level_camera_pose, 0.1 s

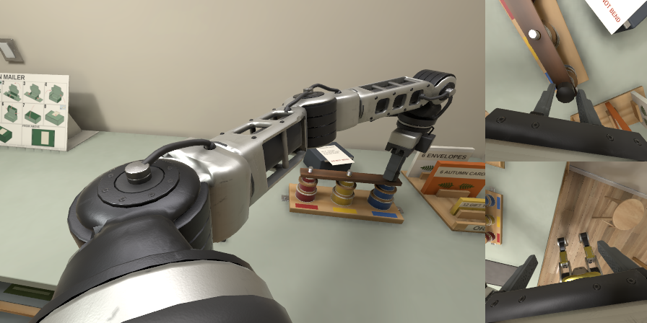R 328 70 55, 0 100 0, 36 0 -93, 110. L 381 324 460, 0 100 0, 74 0 67, 39. Base. Head 69 33. Camera 451, 0 54 84, 100 0 0
R582518264500600500536500407110 L595581365500600500574500567039 B500500500 E500500

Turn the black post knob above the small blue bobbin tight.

L595581365500600500535500594039
